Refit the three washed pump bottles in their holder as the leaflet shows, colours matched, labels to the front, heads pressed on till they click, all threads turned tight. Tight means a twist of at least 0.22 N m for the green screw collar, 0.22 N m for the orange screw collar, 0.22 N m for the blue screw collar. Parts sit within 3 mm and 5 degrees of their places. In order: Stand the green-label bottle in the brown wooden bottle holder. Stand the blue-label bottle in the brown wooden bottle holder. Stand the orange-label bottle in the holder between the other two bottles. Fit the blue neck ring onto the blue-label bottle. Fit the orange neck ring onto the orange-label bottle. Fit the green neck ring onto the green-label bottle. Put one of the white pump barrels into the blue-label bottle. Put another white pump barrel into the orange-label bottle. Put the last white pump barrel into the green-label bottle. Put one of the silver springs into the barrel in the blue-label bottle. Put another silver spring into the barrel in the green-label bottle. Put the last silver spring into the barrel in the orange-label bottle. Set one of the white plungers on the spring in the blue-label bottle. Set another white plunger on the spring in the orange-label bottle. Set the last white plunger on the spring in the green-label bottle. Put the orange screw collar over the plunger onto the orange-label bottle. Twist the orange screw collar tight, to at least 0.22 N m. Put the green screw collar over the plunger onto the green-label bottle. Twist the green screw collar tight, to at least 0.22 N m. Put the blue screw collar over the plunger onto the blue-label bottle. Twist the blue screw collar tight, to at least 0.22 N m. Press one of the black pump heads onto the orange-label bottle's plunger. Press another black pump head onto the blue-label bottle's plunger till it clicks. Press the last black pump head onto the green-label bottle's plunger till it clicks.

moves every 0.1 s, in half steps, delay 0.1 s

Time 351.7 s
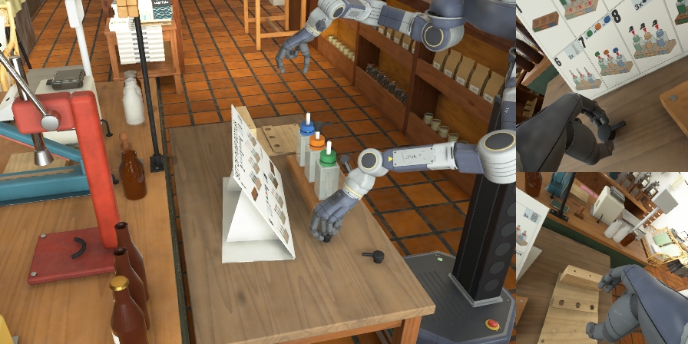C531 R529642647500600500401500516059t515510625i524584625m506584625r490540566l479539559e603610703 L544712514500600500595500531027t515474624i523433625m507433626r490460566l479461560e632635480

Lt501487497r500500497l501499497
Lt501487497i499508498m500508498r500500497l501499497
Lt501486496i499508498r500500497
L502488501499504502500r500500497l500500498
L500470500499508502500
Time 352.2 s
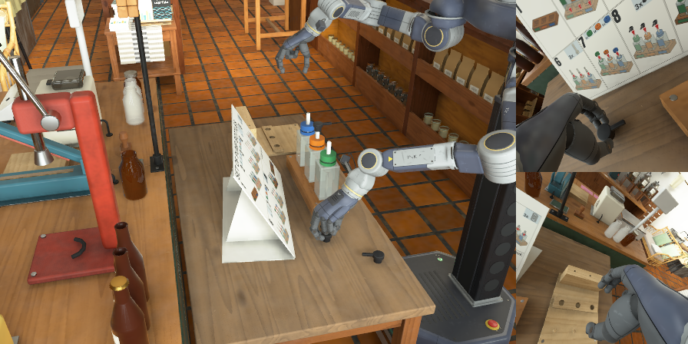C531 R529642647500600500401500516059t515510625i524584625m506584625r490540566l479539559e603610703 L544712514500600500595500531022t515472624i523435625m506435625r491460561l479460555e632635480

L495452509500516500500t500486496r500499497l500500498
L483436524500526500500e487452495
L469432546500536500500e469450508
L452438570500540500500r499499499l500499499e450460527
L443442588500542500500e441472540
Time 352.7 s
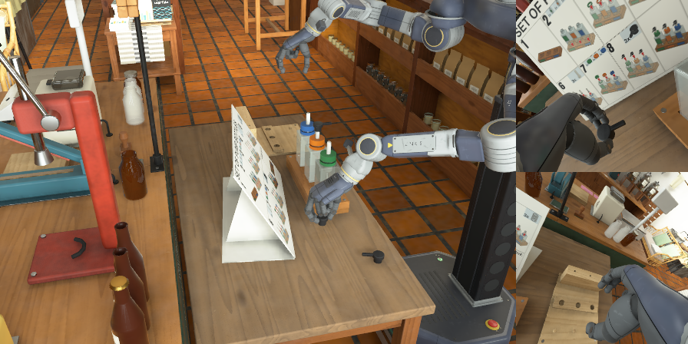C531 R530642647500600500401500516059t515510625i524584625m506584625r490540566l479539559e603610703 L541700517499600499599501515022t515472624i523435625m506434625r491459557l479460552e630625480

L442442596500544500500e440480549
L450442599500546500500r500498499l500499499e442486554
L461442603500548500500e445490557
L474440608502550501500e452492557
L486440610502550501500
